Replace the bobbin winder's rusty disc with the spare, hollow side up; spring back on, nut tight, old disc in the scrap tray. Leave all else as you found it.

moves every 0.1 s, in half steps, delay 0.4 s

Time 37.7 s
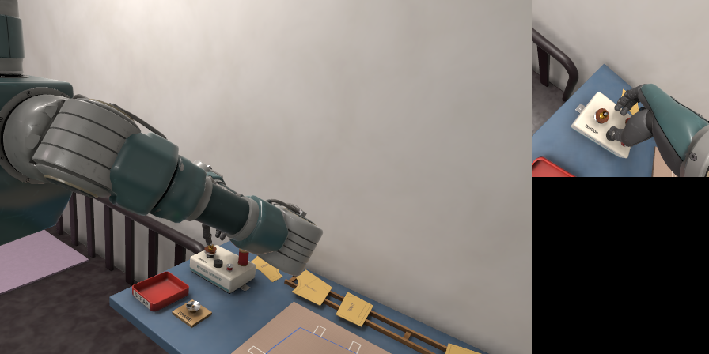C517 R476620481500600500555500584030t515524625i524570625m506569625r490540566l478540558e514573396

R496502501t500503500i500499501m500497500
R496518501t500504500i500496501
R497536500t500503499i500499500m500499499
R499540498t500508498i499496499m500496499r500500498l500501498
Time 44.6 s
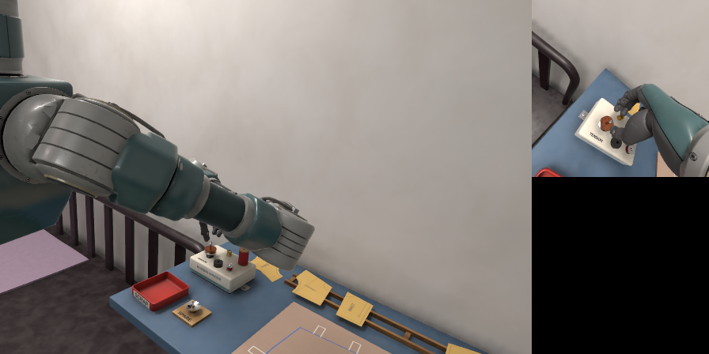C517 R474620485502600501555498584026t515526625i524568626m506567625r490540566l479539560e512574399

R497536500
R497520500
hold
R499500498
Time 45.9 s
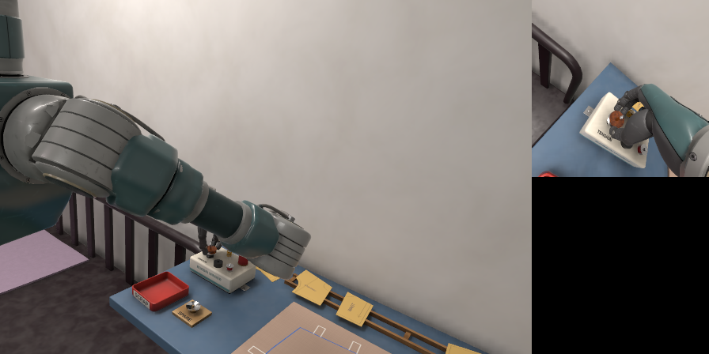C517 R474630485501600502555497584029t515525625i524569626m506569625r490540566l479539560e511578397

Ri499495500r500500497l500500497
Rt501507499
R497498500m500498499r500500497
R497494500l500501498
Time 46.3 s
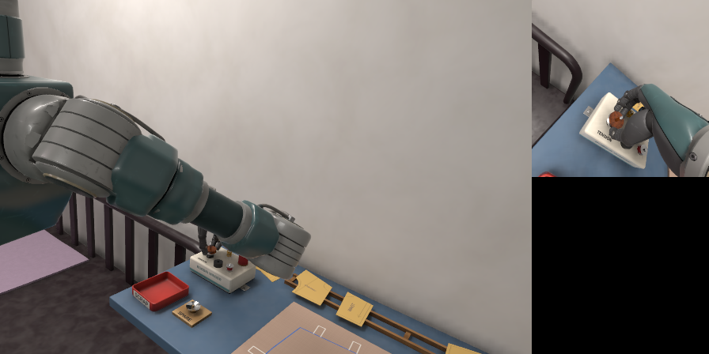C517 R474630485501600502555497583029t515523625i524568625m506567626r490540566l479539560e511578397

R496490498
R496488498r499501498
R499484498
R499480498
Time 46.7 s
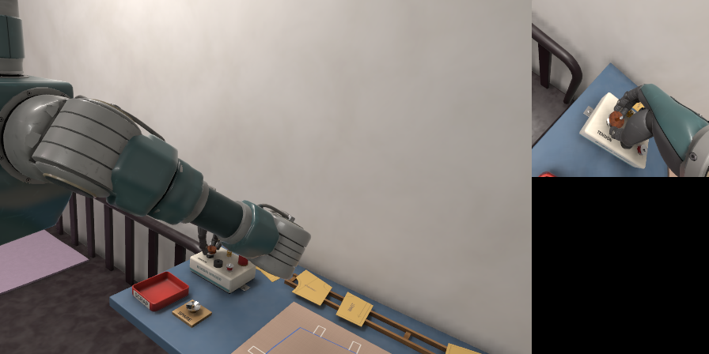C517 R474630485501600502555497583028t515524625i524568626m506567625r491540563l479539557e511578397

R497476500
R497474500
R497472500
R495470496
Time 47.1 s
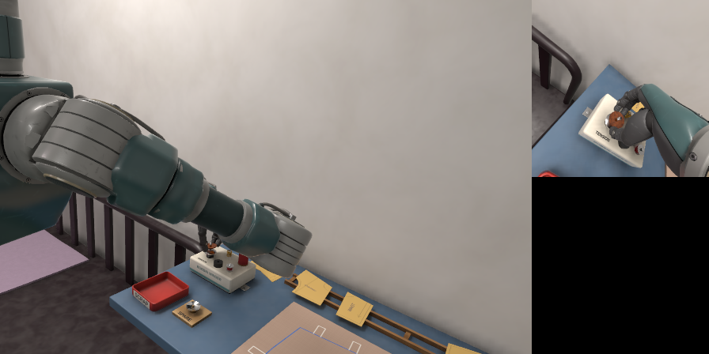C517 R474627485501600503555497583028t515524625i524567626m506567625r490541561l479541555e511577397

R484466484
R472468466e506490498
R450482442e504500492
R436502422
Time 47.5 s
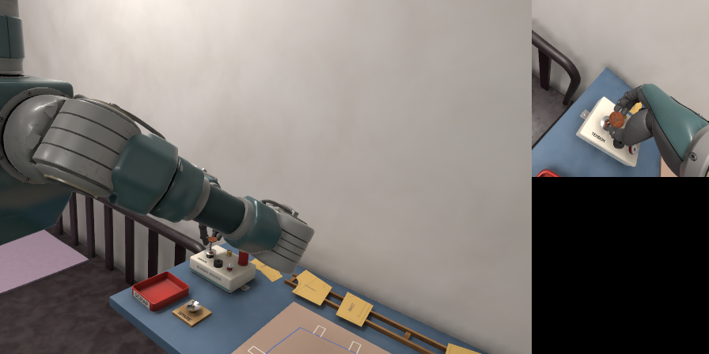C517 R474622485501600503555497583028t515524625i524567626m506567625r490541561l479541555e512576398

R429524415
R431538419
R435546424e480538482
R441552429e481534484
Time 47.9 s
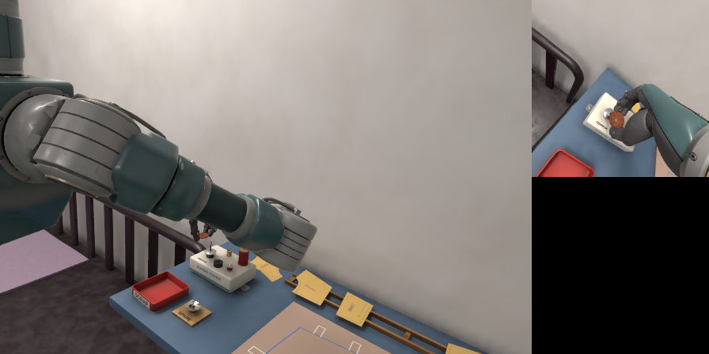C517 R466617476501600503555497584028t515524625i524567626m506567625r490541561l479541555e513574397

R454554444
R468556461
R481550479
R490540490
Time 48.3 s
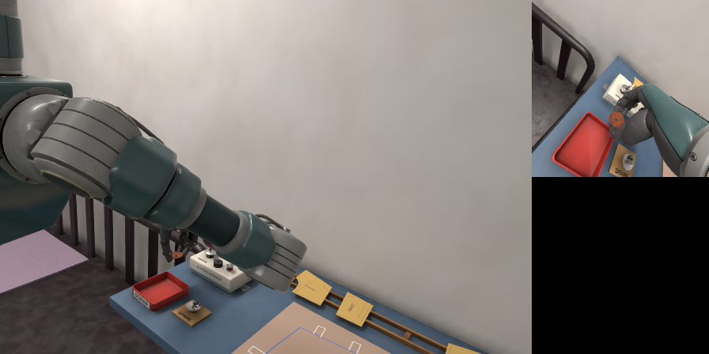C517 R453625460501600503555497583028t515524625i524567626m506567625r490541561l479541555e509582393

R495522496
hold
hold
hold
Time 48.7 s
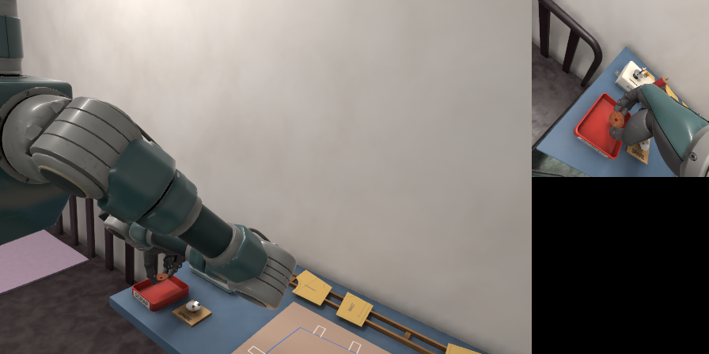C517 R448635453501600503555497583028t515524625i524567626m506567625r490541561l479541555e506589390

R498500501
R500506503
R498510504
R497510502
R497510500
R499510498
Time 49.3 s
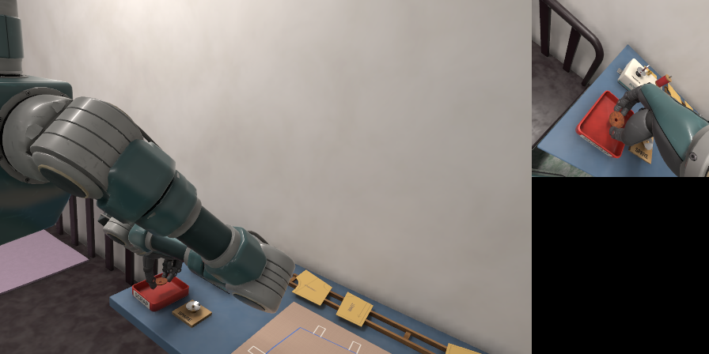C517 R447638452501600502555497583028t515524625i524567626m506567625r490541561l479541555e505590389

R499510498
R497510500
R497510500
R497510500
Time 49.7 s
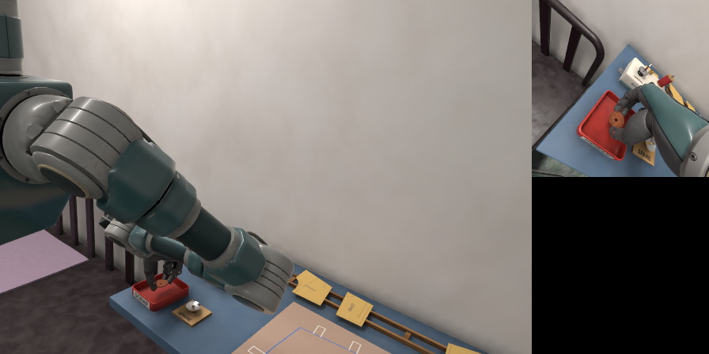C517 R447640453501600502555497583028t515524625i524567626m506567625r490541561l479541555e505590389

R497510500
R496510498
R496510498
R497508500
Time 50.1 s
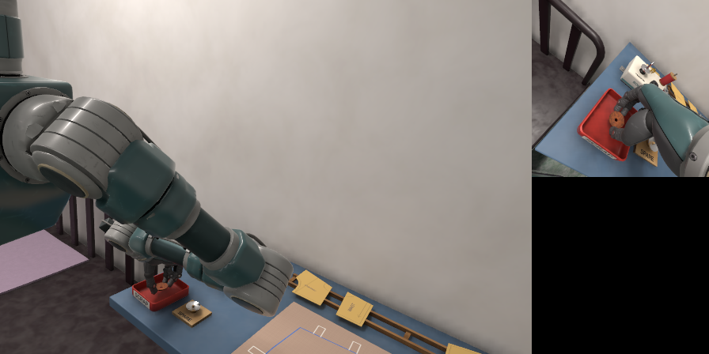C517 R447642453501600502555497583028t515524625i524567626m506567625r490541561l479541555e504591388

Re505494504
R499504498
R499504498
R497500500
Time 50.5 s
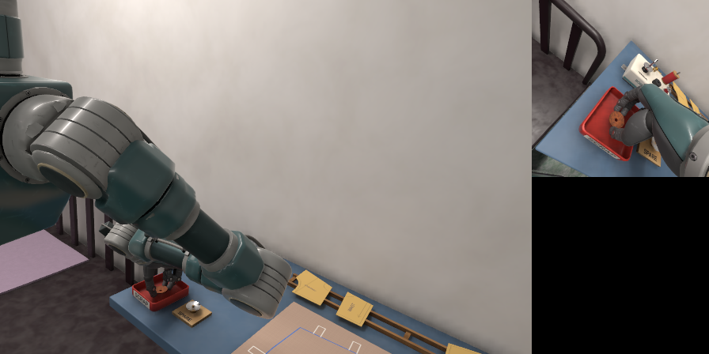C517 R447645453501600502555497583028t515524625i524567626m506567625r490541561l479541555e504592388

Rt500507499i500495499m500499500r500501499l500500499
hold
hold
R499500498
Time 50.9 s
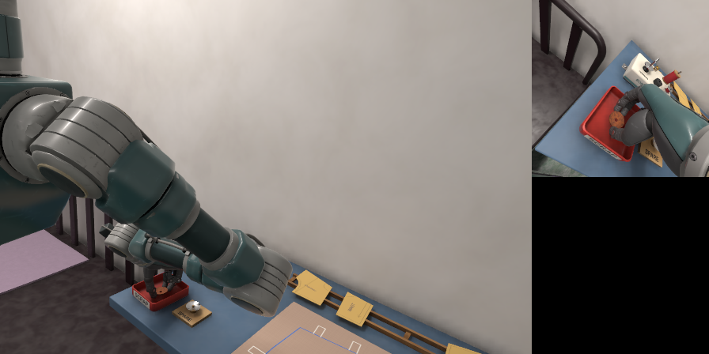C517 R447645453501600503555497583028t515524625i524567626m506567625r490541561l479541555e504591388

hold
Rt500506499
Rt500502500i500498500m500499500
Rt500499500i500501500m500501500
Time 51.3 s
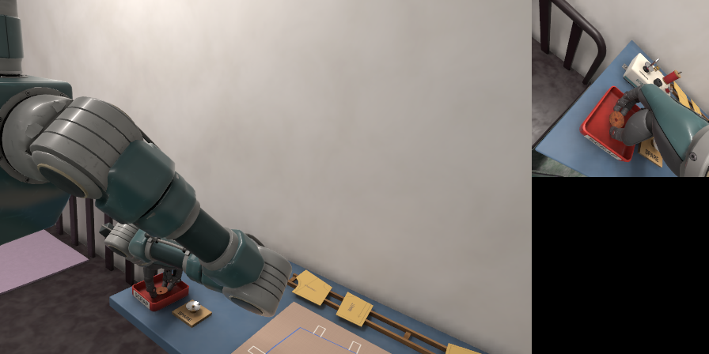C517 R447645453501600502555497583028t515525625i525567626m506568625r490541560l478541554e504591388

Ri500501500
Rt500498500i500502500m500502500
Rt500497500i500502500m500503500
Rt500495500i500505500m500505500
Rt500494499i499505499r500500502l500499502
Ri499503499m500502500r500498503l501498503
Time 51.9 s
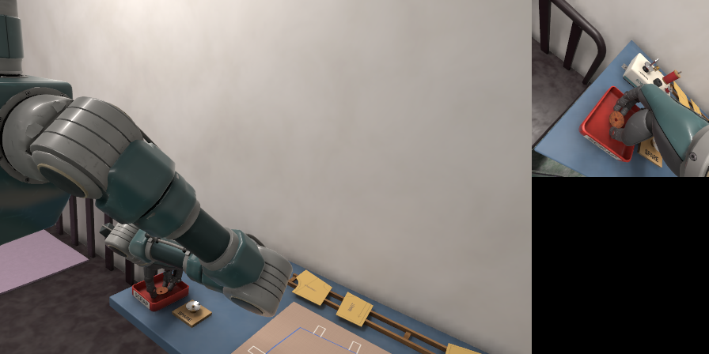C517 R447645453501600502555497583030t515524625i525569626m506568626r490541560l478541554e504591388

Rr500498503l501499504
R497498500t501501500r500499503
R497484500t501502500l500500502
R499464498t500503500r500500502
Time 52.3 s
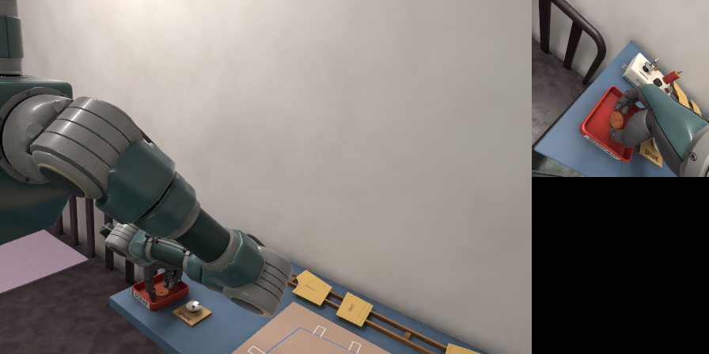C517 R447645453501600502555497583038t515520625i525573626m506573626r490541560l478540555e504591388

R514452488i500499500r500500502
R532452476t500501500
R553468461r500501501e551460455
R568486450
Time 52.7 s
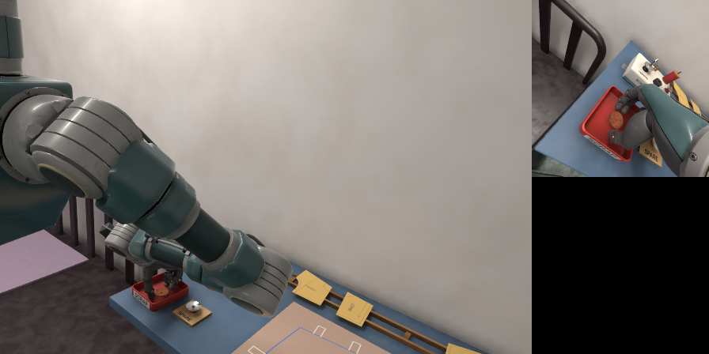C517 R447644453501600502555497583040t515519624i524574625m506573626r490540564l479539559e504591388

R569498449
R563500454
R551500465
R537500472
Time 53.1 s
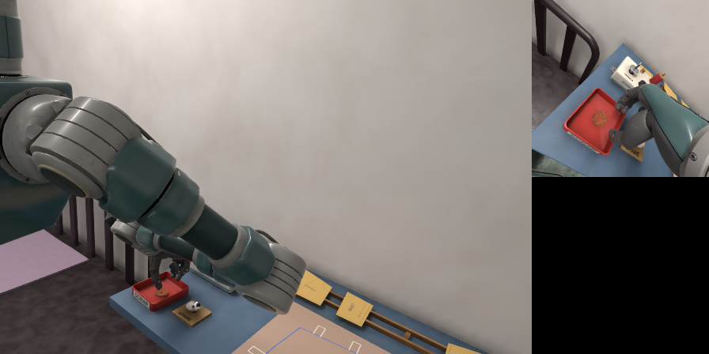C517 R454635449501600503555497583038t515520624i524573625m506573626r490540566l478539559e511586383

R520500484
R507500493
hold
hold
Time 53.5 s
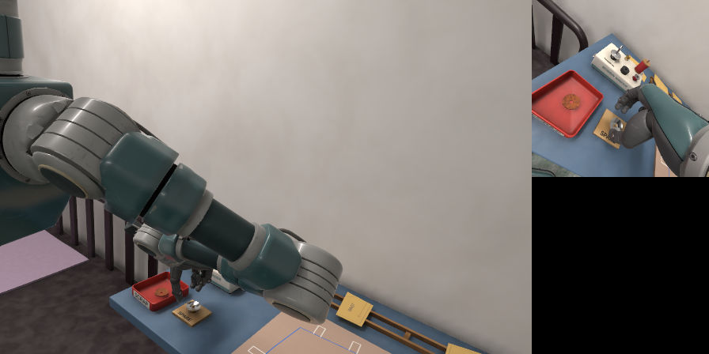C517 R468635439501600503555497583038t515520624i524573625m506573626r490540566l478539559e520577368

R497518502
R496534505e496506508
R496538505497498500500e496506508
R497526502
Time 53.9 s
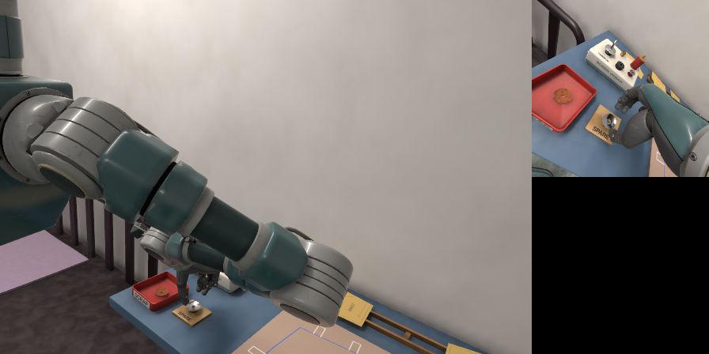C517 R471635437501600503555497584038t515520624i524573625m506573626r490540566l478539559e521574365

R496514498500500500500
hold
hold
hold
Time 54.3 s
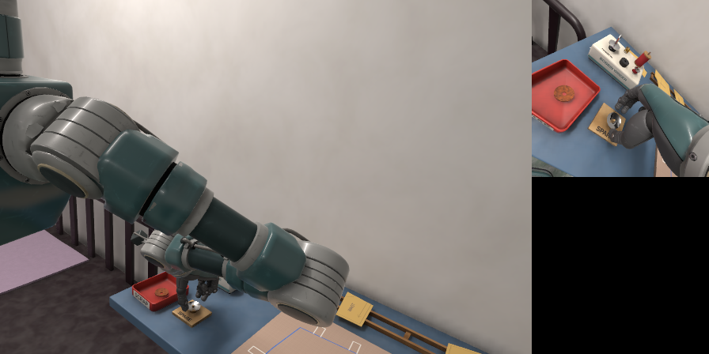C517 R471641438501600502555498584038t515520624i524573625m506573626r490540566l478539559e521576366

Rt500502500i500497500m500497500
Rt500504500i500495500m500494500
Rt500504500i500495500
Rt500504500i500495500m500494500
Rt500504500i500495500m500494500
